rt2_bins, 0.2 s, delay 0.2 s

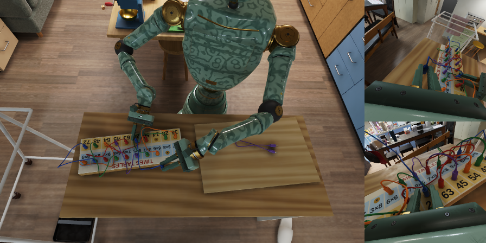R 577 -242 939, 89 8 -45, 9 -100 -1, 25. L 686 -56 1072, 53 -68 -50, -79 -61 0, 13. Base. Camera 877 44 1849, -45 -11 -89, -32 95 4

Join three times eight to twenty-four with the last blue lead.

0 109 118 160 125 146 128 198 123 125 98 127 126 119 255 128 128 128
